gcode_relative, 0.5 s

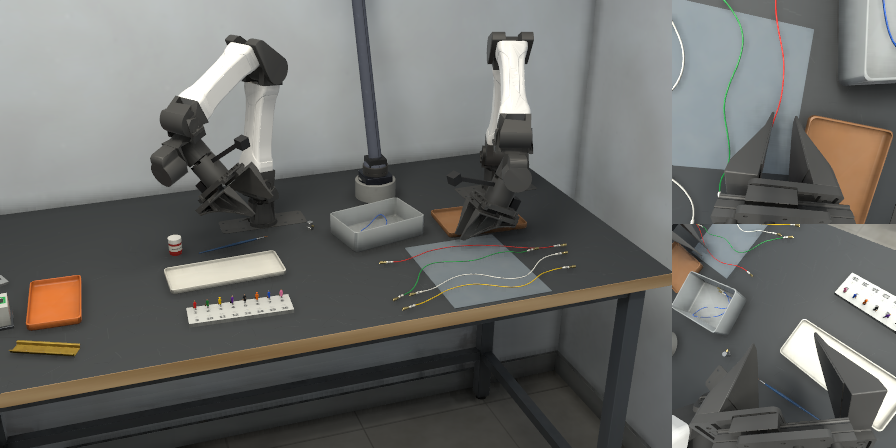R 260 -345 942, 39 55 -74, 75 -66 -10, 75. L 318 89 831, -2 -41 -91, -100 3 0, 26. Camera 1885 -661 1673, -87 26 -43, 29 96 -2

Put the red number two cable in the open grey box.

T2 G91 G1 X12.4 Y-4.7 Z-14.4 A-0.2 B-0.5 C0.2 S25.8
